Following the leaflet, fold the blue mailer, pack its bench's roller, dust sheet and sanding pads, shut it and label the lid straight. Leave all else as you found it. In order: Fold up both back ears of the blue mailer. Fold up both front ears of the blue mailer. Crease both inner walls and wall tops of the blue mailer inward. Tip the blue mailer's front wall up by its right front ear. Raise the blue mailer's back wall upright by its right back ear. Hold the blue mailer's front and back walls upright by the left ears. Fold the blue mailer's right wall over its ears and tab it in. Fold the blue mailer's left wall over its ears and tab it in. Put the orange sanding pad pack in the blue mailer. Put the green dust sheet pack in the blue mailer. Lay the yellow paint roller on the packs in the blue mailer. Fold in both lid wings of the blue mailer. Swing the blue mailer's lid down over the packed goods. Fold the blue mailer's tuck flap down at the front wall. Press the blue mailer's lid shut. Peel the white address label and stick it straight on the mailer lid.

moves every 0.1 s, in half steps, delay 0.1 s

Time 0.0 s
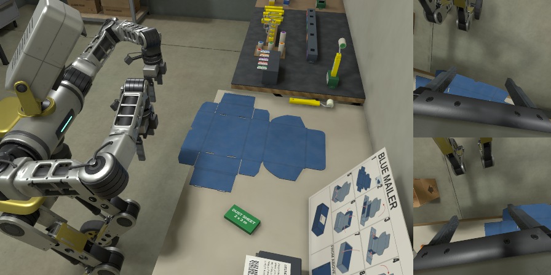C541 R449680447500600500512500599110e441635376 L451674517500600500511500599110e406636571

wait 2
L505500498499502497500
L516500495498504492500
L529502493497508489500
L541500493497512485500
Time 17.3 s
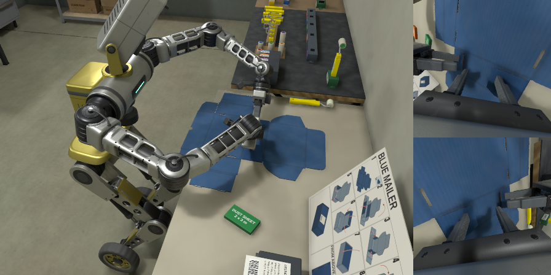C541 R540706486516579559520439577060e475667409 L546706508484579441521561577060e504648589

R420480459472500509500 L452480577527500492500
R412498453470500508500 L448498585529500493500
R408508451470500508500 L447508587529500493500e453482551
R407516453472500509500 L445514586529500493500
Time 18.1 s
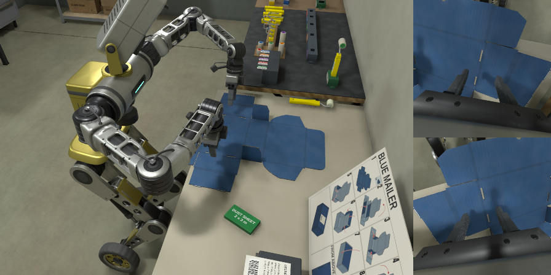C541 R503704469507597522526477594060e465654393 L523704541495597478525523594060e484641611

R414524498483500506500 L426522546518502496500
R428520501485500506500 L437520535514500496500
R445516504489498503500 L451516525510500499500
R469508503494498503500e507496504 L472510514506500501500
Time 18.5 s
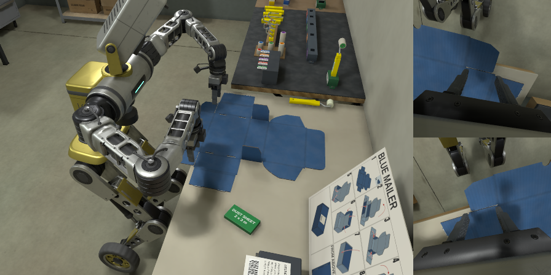C541 R485709467503600509527491596060e464654393 L508709552499600491526509596060e473647619

R486504501e503492504 L488504505
L497502501
R499500502500500500500
hold
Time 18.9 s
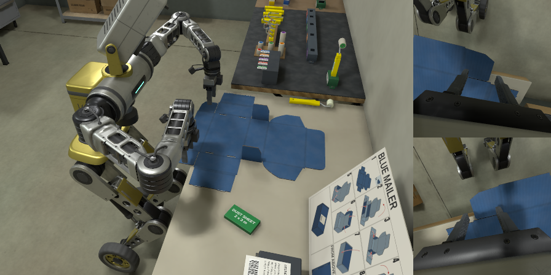C541 R480710468501600506526494596060e465653394 L504710554498600494526506596060e470649620

hold
R500520500 L497520501
R499540502 L496538500
R498536503 L496536495
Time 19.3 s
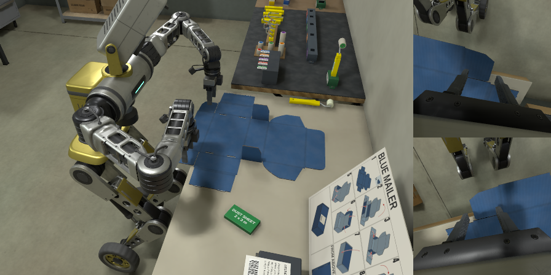C541 R480712468502600506526494596060e465654394 L503712554498600494526506596060e470649620

R502522505 L497522494
R502510508 L498510492501500498500
R503502511 L497506489
R503502511 L495504488
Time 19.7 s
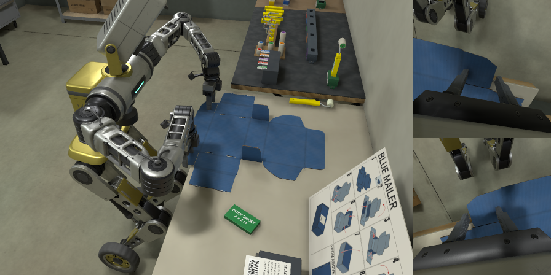C541 R480717469501600506526494596060e466657395 L503717553499600495526505596061e472650619

R503500506 L496502486
R503496504 L496498491495500502500
R502490505505500498500 L498492492492500502500
R501474507515500494500 L498478492484500505500
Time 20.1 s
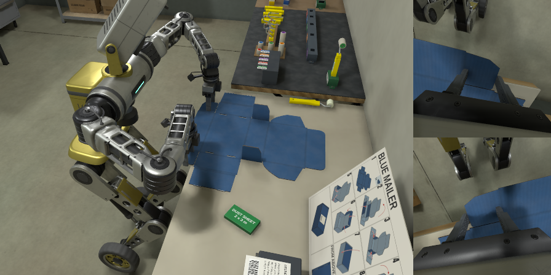C541 R480717470501600505526495596062e467657396 L502717552499600495526505597062e473649619

R502462508525498493500 L497462489475500507500
R504454514532498493500 L496454486467502509500
R505450519535500490500 L495450481463502509500
R508448527538500489500 L492450473460500510500
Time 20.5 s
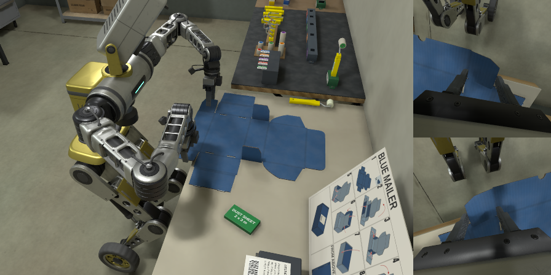C541 R481710471505598520525479594062e461656390 L502710551495598480525520595062e466652622

R508450530538500489500 L491450467462500511500
R510456535535500490500 L491452463465500510500
R512462544533500491500 L488460456467500509500
R515472552529500493500 L487474449471500507500
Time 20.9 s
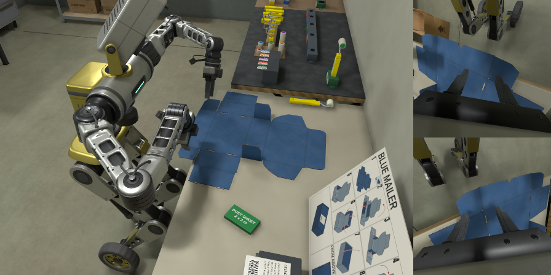C541 R482699477513588546523453585060e454658384 L500699544488588454523547585060e461654624

R514484556524500495500 L486486444476500505500
R516498557516500495500e530512524 L484498443484500505500
R516512557509500496500 L484512443491500504500
R514526553505500498500 L484526447495500502500
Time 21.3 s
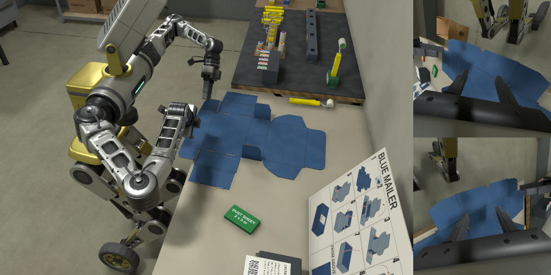C541 R486695490516578561521437575060e458661387 L497695532484578440520562575060e463653623

R513536546 L487534454
R509542533 L491540467
R505544516 L495544484
R502538505 L498540495
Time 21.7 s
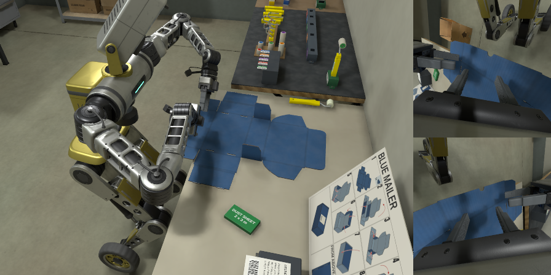C541 R488703500516576562520436574060e465667395 L494702522483577438520564574060e471650620

R500528500 L500530500
R500514500497500501500 L500512500503500499500
R502496497495500502500 L503494502505500498500
R512468484489500503500 L518468508511500497500
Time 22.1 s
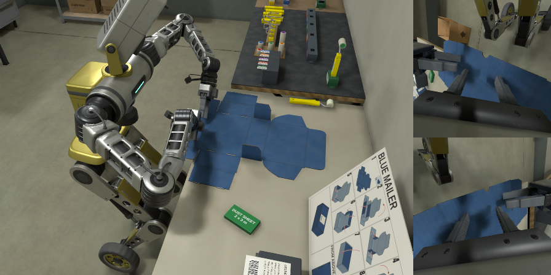C541 R489709500516577562520436574060e465670396 L494709521484577438520564574060e473651619

R521448466481500505500 L536448518519500495500
R530456439474500506500 L559458538526500494500
R536476415470500508500 L576478556530500492500
R540494401470500508500 L583494565530500492500e520478484
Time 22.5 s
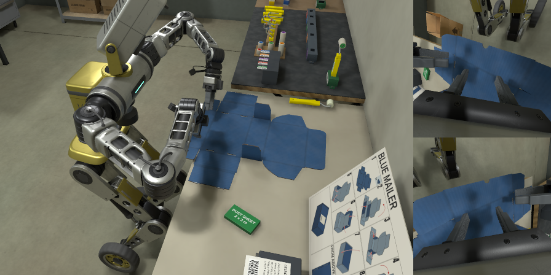C541 R493701493514585551522447582060e466660395 L502701526486585449522552582060e476647617

R534506398468500507500 L580506570532500493500e520478484
R525514397467500509500 L574514576532500493500e517486486
R518518398470500508500 L568518579530500492500e512494491
R510522400471500507500 L560522582530500492500e507498495
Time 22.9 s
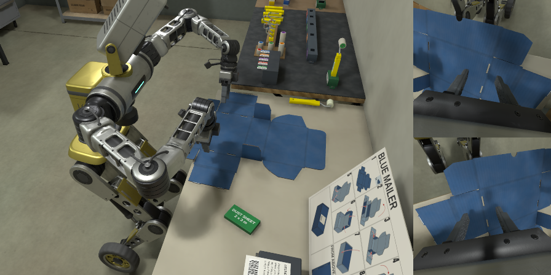C541 R500701470508595529525470592060e462654391 L519701541492595471525531592060e480643614

R505524404471500507500 L553526580528500491500e505496496
R504522420475500507500 L543524570525500493500
R502516439481500505500 L532516553519500495500
R500508463 L519510531511500497500
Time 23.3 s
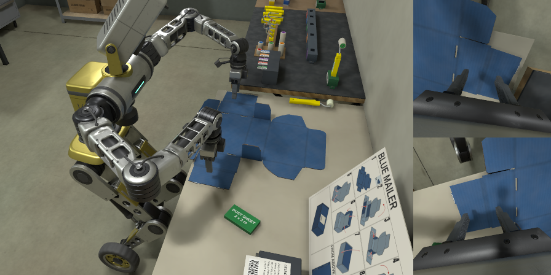C541 R502706450502600509526490596060e457653387 L531706558497600491526510596060e481643613

R501502487496500500500 L508504514505500498500
R500502496
hold
hold
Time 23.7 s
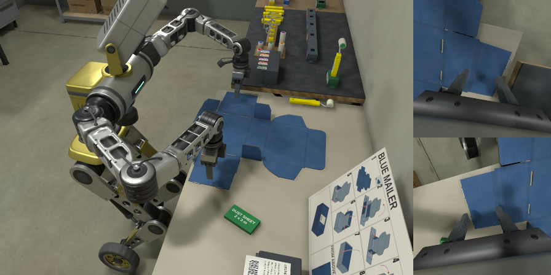C541 R502707445501600504526496597060e456652386 L534707563499600496526504597060e482643613

hold
R478500522503502499500 L471502495496502500500
R454498545505502498500e500498500 L440504492493502501500
R436496561508502498500e500498500 L417502488492502502500
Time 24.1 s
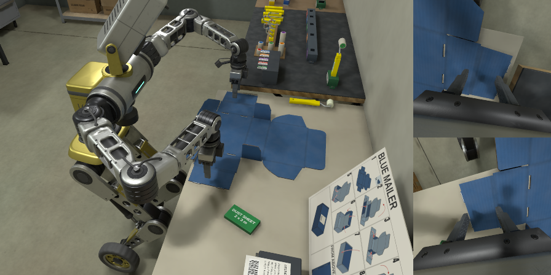C541 R499707448502600505527494596060e456653386 L529707562498600494527506596060e480644614

R428498567510502499500e506498506 L405504486491502504500
R426500571510502499500 L400506485491502504500
R430504568511502497500 L407510487491502504500
R450524548508502498500 L436528492494502503500
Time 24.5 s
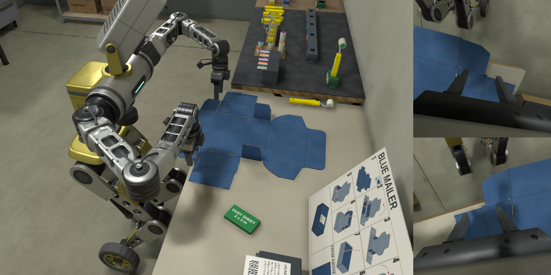C541 R483707463504599512528487595060e458652387 L509708559497599488528513595060e468650621

R475542525 L466544495
R491538511 L487538495
R499522506 L495520493
R502508505 L495508484
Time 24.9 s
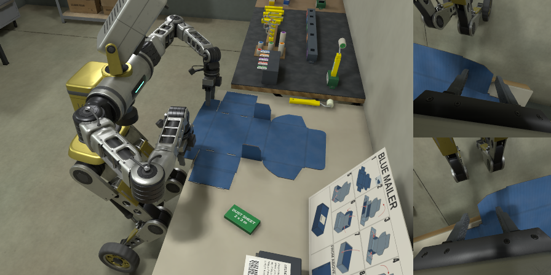C541 R478714468505599515528485595060e460657389 L502716557495599486528515595060e462654624

R503502504 L494502478498500499500
L494500474
L494498474
R501500503 L496500479
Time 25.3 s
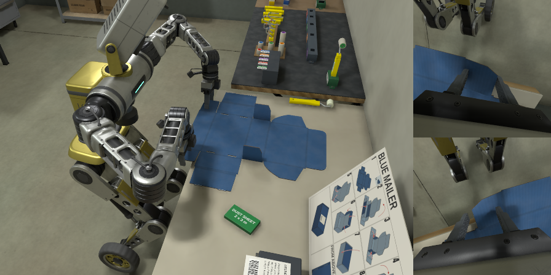C541 R478714469505599515528485595060e461657390 L501716552496599485528515595060e466653622

R502500508 L495500488
L497498494
R502496505503500499500 L497496494497500501500
R502488508511500497500 L497488494492502502500
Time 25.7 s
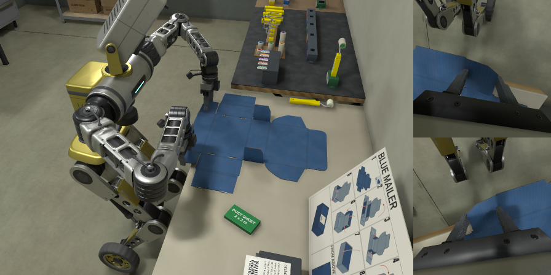C541 R478714469504599514529485595061e462657391 L500716550496599485528515595062e468651621

R502480508516500495500 L497478494485502506500
R503474511520500493500 L497468489480500507500
R506468515525500493500 L494464485475500507500
R506464517527500492500 L495460481473502508500
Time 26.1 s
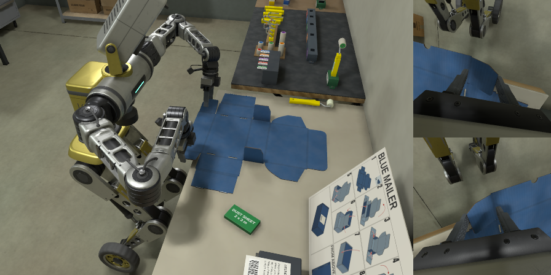C541 R479710471508596525528473592061e458657387 L500711549493597475528526593061e465653623

R505464519528500491500 L494458478472502509500
R507462525528500491500 L492458473472500509500
R509462533525500491500 L490462469473500508500
R511468538525500493500e499500502 L488466464475500507500
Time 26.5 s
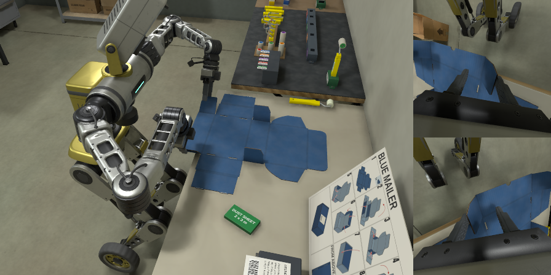C541 R480701475514588545525453585060e451658383 L498702544486589456526546585060e460655624

R513474542522500494500 L487472458478500506500
R516480546519500495500 L485482453480500507500
R516490550516500495500 L486492451483500506500
R515502547514500496500 L487504454489500503500
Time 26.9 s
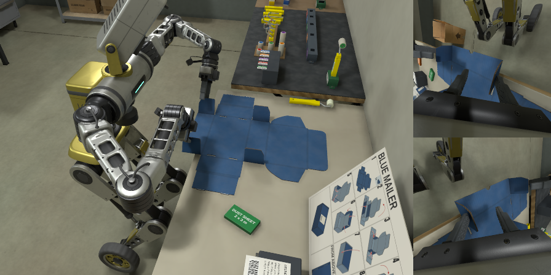C541 R483696485517580558523440576060e453659384 L495696534482580442523561576060e461654624

R513514542 L487514458493500501500
R511526541 L486524460
R511534541 L488532461
R511536534 L491536467499500502500
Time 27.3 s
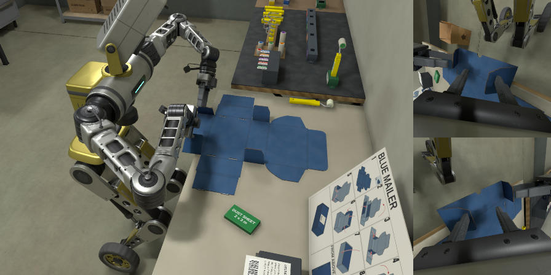C541 R486700495518577561522436574060e460663390 L492700525482577439523564573060e467652622

R508536523 L492536477
R505534512 L495534488
R501528503 L497528496
L500512500503500499500
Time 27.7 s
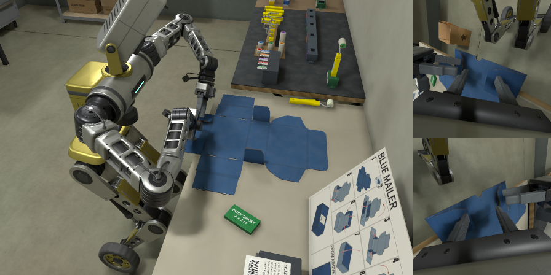C541 R487708499518577561522436574060e464669395 L491708520481576438522564573060e473651619

R501498498497500501500 L503496502505500498500
R508480491492500502500 L513476505508500498500
R514462478486502504500e512454500 L526458510512500495500
R522458462483500506500e505444491 L544458520517500494500
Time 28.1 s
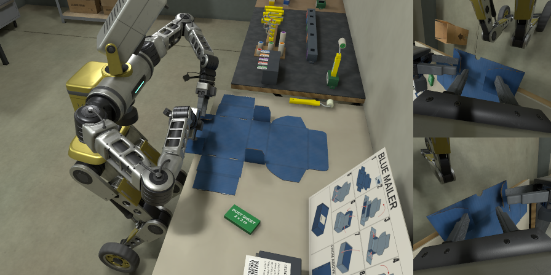C541 R488705498518580558523439576060e465667395 L493705521482580442523560576060e474650619

R526464446480500507500 L560468529522500494500
R528480433478500506500 L571484537525500493500
R529496427477500508500 L572496543523500492500
R529504424477500508500 L571504545522500494500
